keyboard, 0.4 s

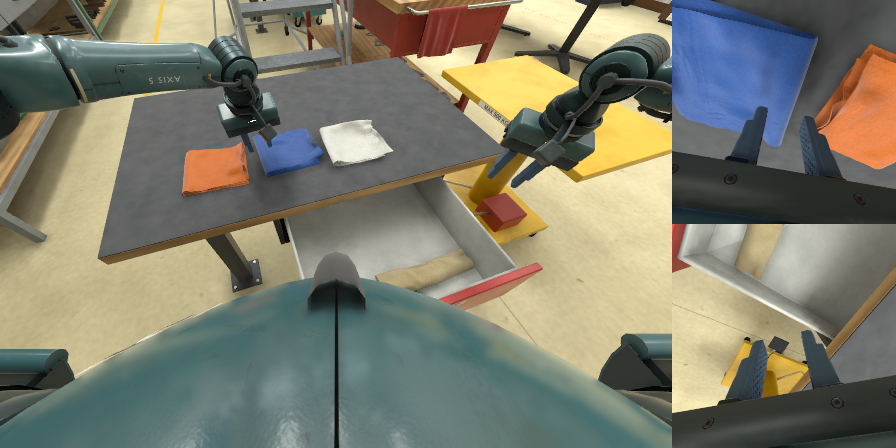R 331 342 361, -7 98 16, -89 -13 43, 36. L -184 377 507, -9 95 31, -92 4 -38, 35. Base. Head 0 54. Camera 1225, 0 81 58, 100 0 0

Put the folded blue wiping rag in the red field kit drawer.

L> a1 f17 w8
